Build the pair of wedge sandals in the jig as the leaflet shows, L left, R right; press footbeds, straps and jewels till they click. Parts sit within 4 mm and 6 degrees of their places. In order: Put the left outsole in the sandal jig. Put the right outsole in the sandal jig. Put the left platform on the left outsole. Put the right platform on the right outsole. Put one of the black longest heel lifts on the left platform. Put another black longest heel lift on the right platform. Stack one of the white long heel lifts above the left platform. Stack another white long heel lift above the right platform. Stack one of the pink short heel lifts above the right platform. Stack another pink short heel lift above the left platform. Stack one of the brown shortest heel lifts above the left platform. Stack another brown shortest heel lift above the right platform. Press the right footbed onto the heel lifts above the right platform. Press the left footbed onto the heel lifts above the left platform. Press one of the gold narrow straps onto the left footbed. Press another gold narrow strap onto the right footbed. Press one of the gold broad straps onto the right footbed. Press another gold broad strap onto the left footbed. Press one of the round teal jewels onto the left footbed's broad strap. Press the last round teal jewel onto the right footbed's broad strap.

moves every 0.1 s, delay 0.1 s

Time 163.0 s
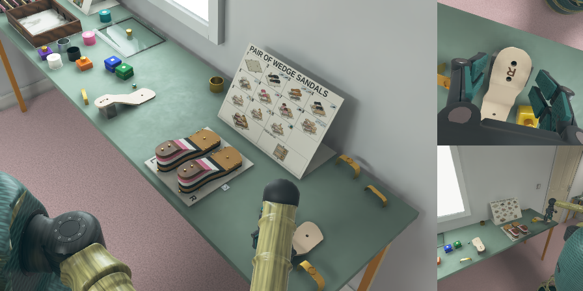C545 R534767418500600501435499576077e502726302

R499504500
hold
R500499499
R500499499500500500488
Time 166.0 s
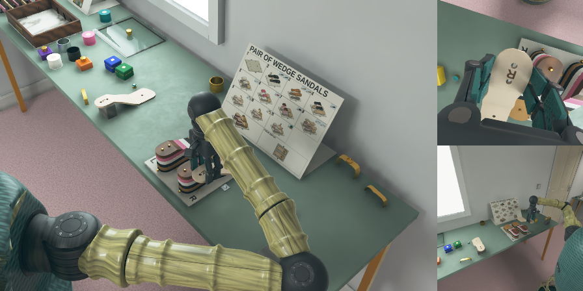C545 R485750481499600499436500577057e544726386

R477510527
R486513516500500501500
R494512506
R499507501
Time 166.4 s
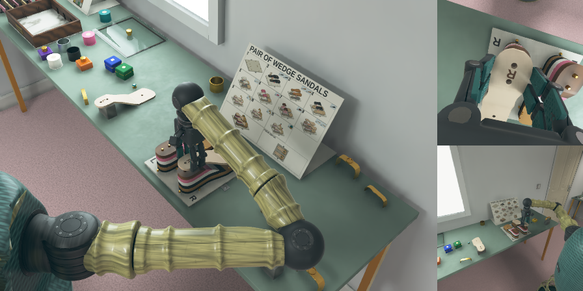C545 R476754491499600498436500577057e545728397

hold
hold
hold
R500500499
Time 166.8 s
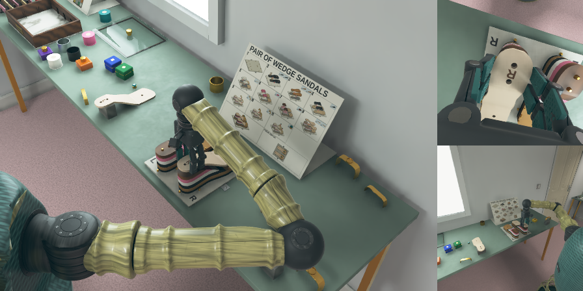C545 R476756492498600499436500577057e545728397

R499501499
R499504499
R499505499501500500500
R499505499
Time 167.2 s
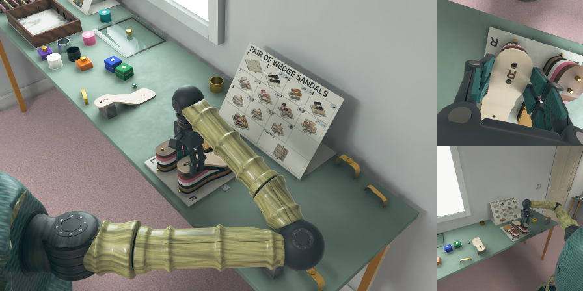C545 R476757492498600499436500577057e545728396

R499505500
R499505500500500499500
R499505499501500498500
R499504499
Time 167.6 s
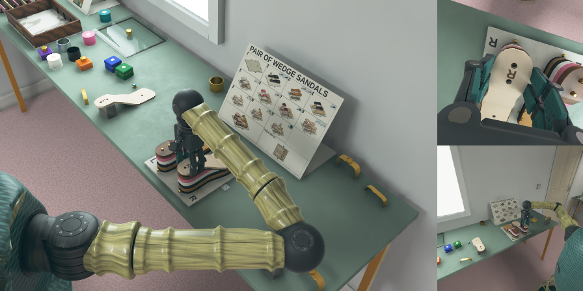C545 R476759491498600499436500577057e545728396

R499502499501500499500
hold
hold
R499501500
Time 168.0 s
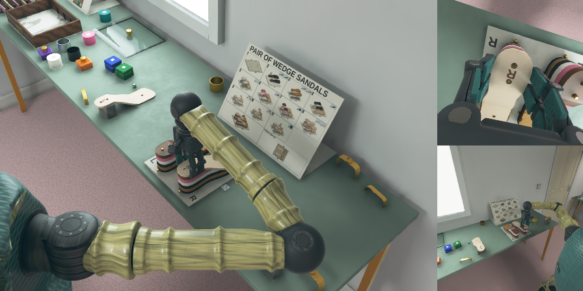C545 R476760491500600501436499577057e545728395

R499503500
R500505500
R500508500
R499511500
R499513500
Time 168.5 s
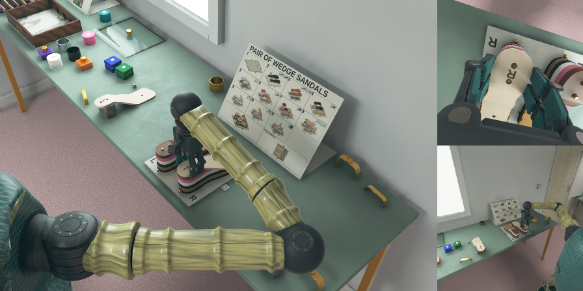C545 R476761491500600501436499577057e545728395

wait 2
R499512500
hold
R499511500
R499506500
R499501500499499500514
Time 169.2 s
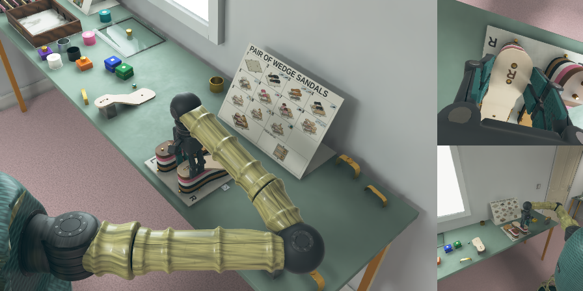C545 R476761491500600501436499577057e545728395

R499500500
hold
R500498499500500500500
R500497499
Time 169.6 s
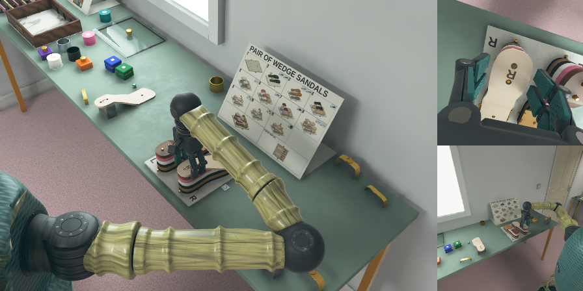C545 R476761491500600500436500577071e545728395

R499492500
R496486503
R486486515
R474491528
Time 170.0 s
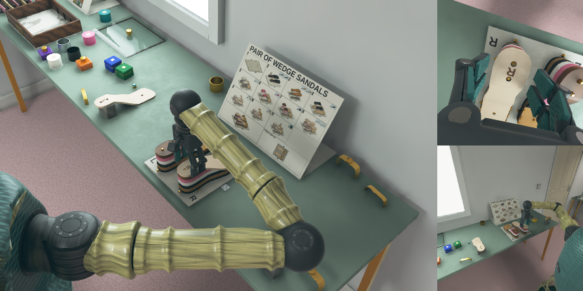C545 R475757492500600501436500577071e545728397

R465496539
R460499543e487515575
R458500543e483516574
R458500544500500500503e479514571
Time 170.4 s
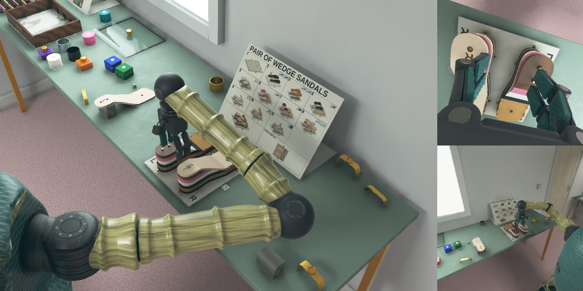C545 R462755507500600500436500577071e542732425

R458500544e475508567
R457501544e472507563
R458499544e470506559
R458500544e467504556
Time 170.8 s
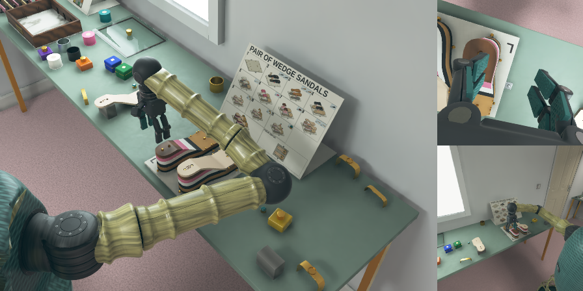C545 R444755527500600499436501577074e532737455

R460500543e469490548
R460499543e473470540
R459499542
R459498543
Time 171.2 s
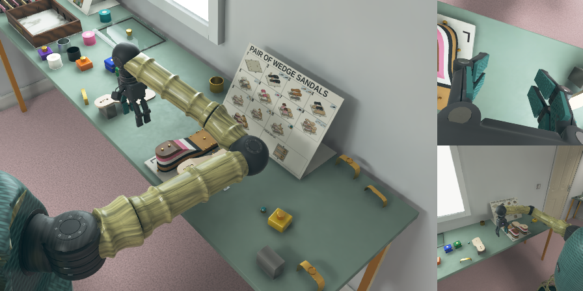C545 R426755546501600499436501577074e518732478

R460500544e467452531
R461500544e466454529
R460496545e461474532
R461500543e461493531
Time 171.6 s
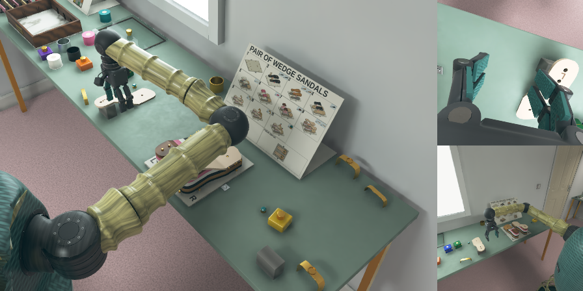C545 R409755565501600499436501577074e503719494

R470503535e466498525
R477503526e474501518
R485506516
R493510509
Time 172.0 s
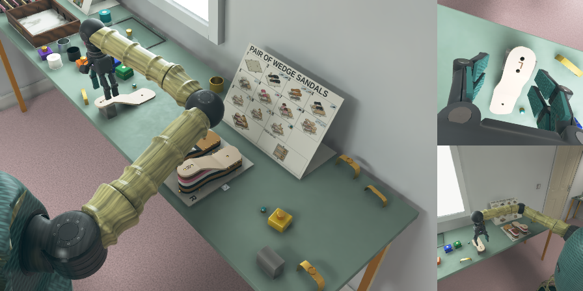C545 R395756581501600499436501577074e487717506

R499507503
hold
hold
R500500500
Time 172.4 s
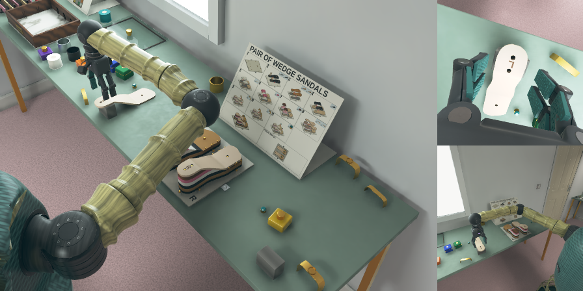C545 R393759583500600500436500577074e485718508

hold
R501500500
R502500499
hold
R500500500
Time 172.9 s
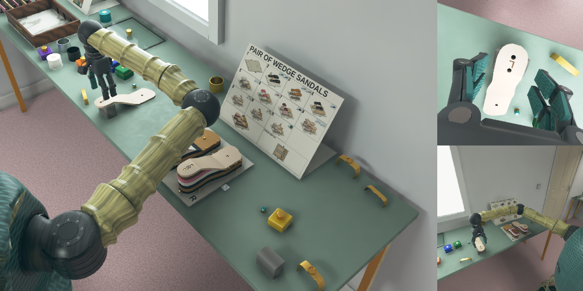C545 R393759583500600500436500577074e485718507

hold
hold
R499505500
R498511499500499500500
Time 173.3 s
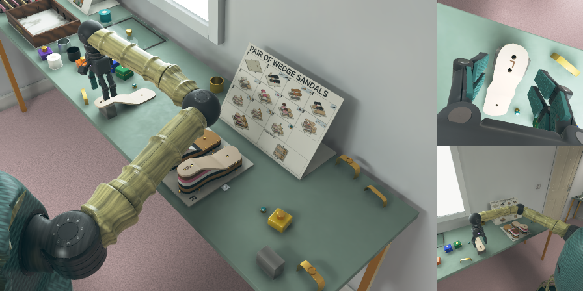C545 R393759583500600500436500577074e485718507

R498515499e500509501
R499516500e500511501
R499514500
R499510500
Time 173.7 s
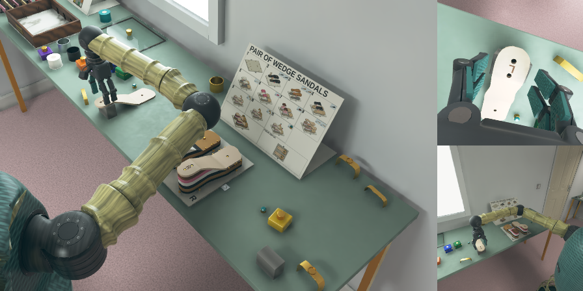C545 R393766583500600500435500576074e486722507

R499507500
R499507500
hold
hold
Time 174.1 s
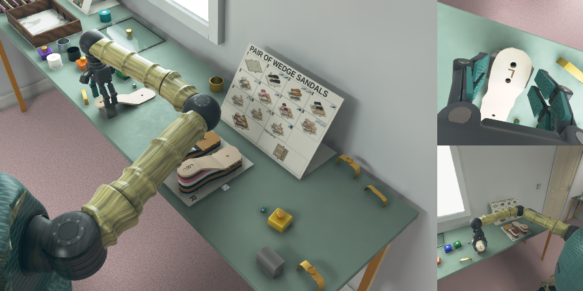C545 R392769583500600500435500576074e486723507

R500499499500500500491
hold
R500500500
hold
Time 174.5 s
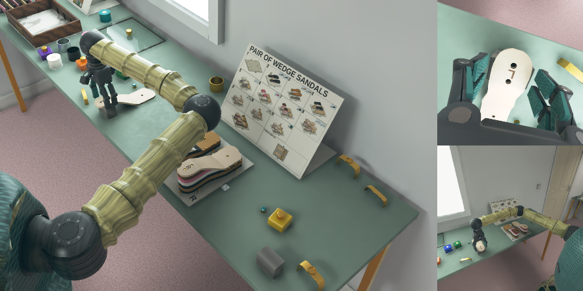C545 R393769583500600500435500576074e486723507

hold
hold
hold
hold
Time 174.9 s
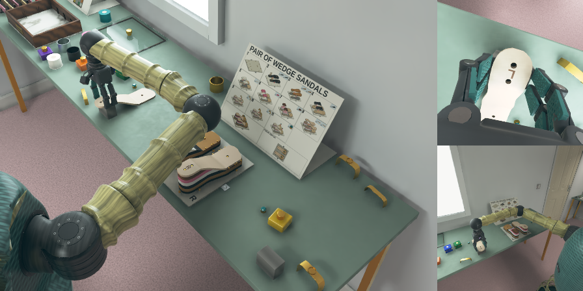C545 R393769583500600500435500576065e486723507

R500500500500500500481
hold
hold
hold
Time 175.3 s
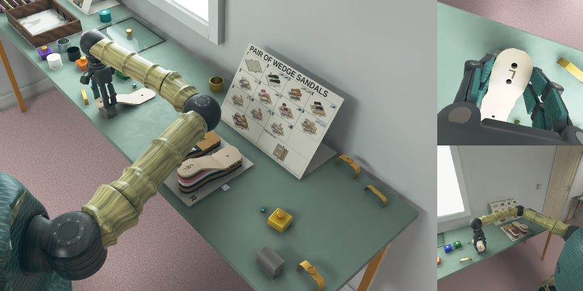C545 R393769583500600500435500576057e486723507

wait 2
R499492499
R500482498e501495499
R506468493e506488495
R514461485500500500500e515481488
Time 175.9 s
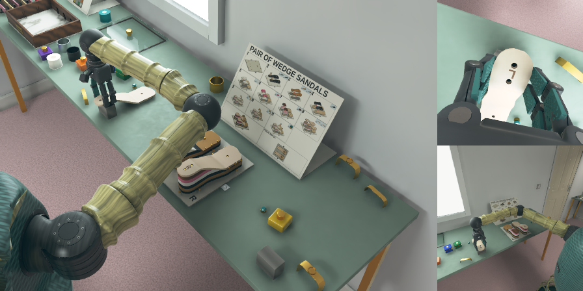C545 R393764582500600500435500576057e487720507

R526466473e528469476
R536477463e539476467
R542486457499500501500e544491462
R544494455e544501460
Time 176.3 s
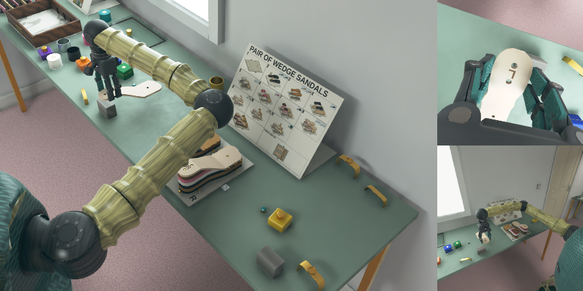C545 R403752572500600501435499576057e497711497

R544498455e544506457
R544499454e541506455
R544500454e539505452
R545500454e538508449
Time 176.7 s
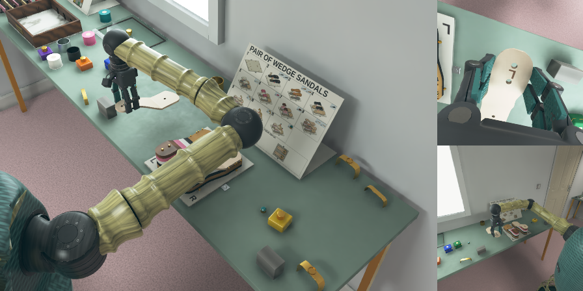C545 R424750549499600500435499576057e520713473

R545500454
R543501455498499500500
R542501456
R540501459e524512447
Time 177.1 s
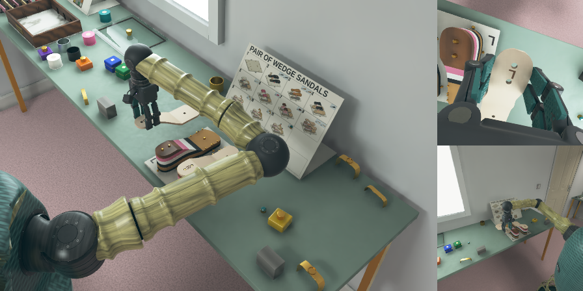C545 R443750529498600500434499575057e534716448

R533505465
R525510474
R515513485
R506513493499500500500
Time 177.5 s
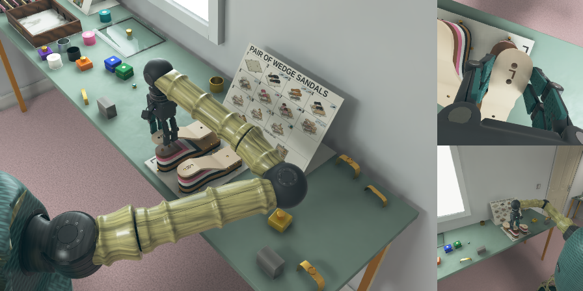C545 R456753515498600499434500575057e540721431

R501508498
hold
hold
R499500500
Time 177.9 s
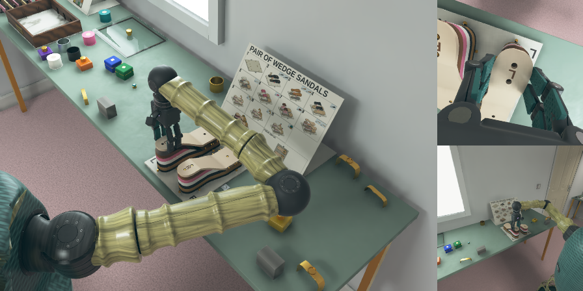C545 R457756514498600498434500575057e540721430

hold
R498500501
R497499501
hold
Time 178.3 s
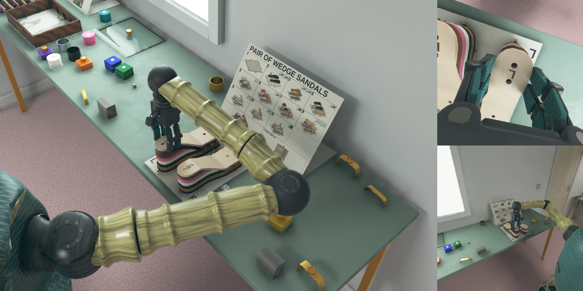C545 R457756515498600498434500575057e540721431

hold
hold
R500502499
R500505499
R500506499
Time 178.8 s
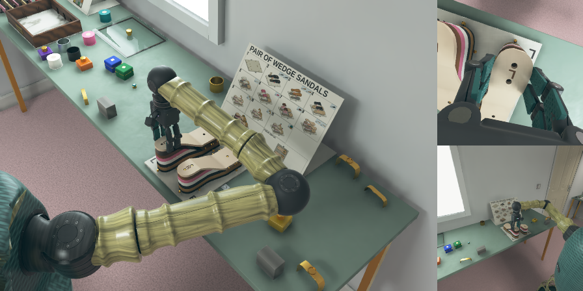C545 R456757515498600498434500575057e540721431

R499505499
R499505500501501499500
R500505499
R499504499
